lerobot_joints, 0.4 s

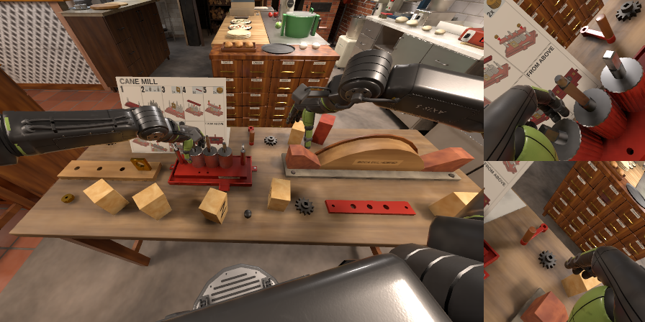R joints 122 72 -106 126 -104 75 -123, 435 -276 1006, 0 0 -100, 100 -1 0, 96, tips 15 -12 123, 21 106 124, 4 106 125, -13 107 122, -28 104 102. L joints 106 30 -114 100 71 -44 51, 535 49 896, 1 0 -100, -86 52 0, 66, tips 15 -6 124, 23 -87 125, 7 -87 125, -10 -40 63, -22 -40 56. Torso joints 353. Base. Camera 98 -19 1318, 64 -15 -76, -23 -97 0
{"right_j1.pos": 122.0, "right_j2.pos": 71.5, "right_j3.pos": -106.2, "right_j4.pos": 126.4, "right_j5.pos": -104.2, "right_j6.pos": 74.5, "right_j7.pos": -122.5, "right_grip.pos": 100, "right_thumb_x.pos": 14.9, "right_thumb_y.pos": -12.0, "right_thumb_z.pos": 123.1, "right_index_x.pos": 21.1, "right_index_y.pos": 105.7, "right_index_z.pos": 124.2, "right_middle_x.pos": 3.9, "right_middle_y.pos": 106.3, "right_middle_z.pos": 125.3, "right_ring_x.pos": -12.5, "right_ring_y.pos": 106.7, "right_ring_z.pos": 121.6, "right_little_x.pos": -28.2, "right_little_y.pos": 104.4, "right_little_z.pos": 102.2, "left_j1.pos": 105.7, "left_j2.pos": 30.0, "left_j3.pos": -114.3, "left_j4.pos": 100.1, "left_j5.pos": 71.1, "left_j6.pos": -43.9, "left_j7.pos": 50.6, "left_grip.pos": 69, "left_thumb_x.pos": 15.0, "left_thumb_y.pos": -6.0, "left_thumb_z.pos": 123.9, "left_index_x.pos": 23.4, "left_index_y.pos": -87.1, "left_index_z.pos": 125.2, "left_middle_x.pos": 6.6, "left_middle_y.pos": -86.9, "left_middle_z.pos": 125.4, "left_ring_x.pos": -10.0, "left_ring_y.pos": -39.5, "left_ring_z.pos": 63.4, "left_little_x.pos": -21.9, "left_little_y.pos": -39.9, "left_little_z.pos": 56.5, "t1.pos": 352.5, "forward.pos": 0.0, "left.pos": 0.0, "turn_left.pos": 0.0}

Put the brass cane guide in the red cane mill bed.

{"right_j1.pos": 121.9, "right_j2.pos": 71.5, "right_j3.pos": -106.2, "right_j4.pos": 126.4, "right_j5.pos": -104.2, "right_j6.pos": 74.5, "right_j7.pos": -122.5, "right_grip.pos": 100, "right_thumb_x.pos": 14.9, "right_thumb_y.pos": -12.0, "right_thumb_z.pos": 123.1, "right_index_x.pos": 21.1, "right_index_y.pos": 105.6, "right_index_z.pos": 124.3, "right_middle_x.pos": 3.9, "right_middle_y.pos": 106.3, "right_middle_z.pos": 125.3, "right_ring_x.pos": -12.6, "right_ring_y.pos": 106.7, "right_ring_z.pos": 121.6, "right_little_x.pos": -28.2, "right_little_y.pos": 104.3, "right_little_z.pos": 102.2, "left_j1.pos": 112.7, "left_j2.pos": 30.7, "left_j3.pos": -110.5, "left_j4.pos": 99.1, "left_j5.pos": 82.7, "left_j6.pos": -49.3, "left_j7.pos": 43.3, "left_grip.pos": 67, "left_thumb_x.pos": 15.0, "left_thumb_y.pos": -6.6, "left_thumb_z.pos": 124.0, "left_index_x.pos": 24.0, "left_index_y.pos": -86.2, "left_index_z.pos": 125.3, "left_middle_x.pos": 6.0, "left_middle_y.pos": -86.2, "left_middle_z.pos": 125.5, "left_ring_x.pos": -10.0, "left_ring_y.pos": -39.9, "left_ring_z.pos": 66.1, "left_little_x.pos": -21.0, "left_little_y.pos": -38.8, "left_little_z.pos": 59.1, "t1.pos": 353.1, "forward.pos": 0.0, "left.pos": 0.0, "turn_left.pos": 0.0}
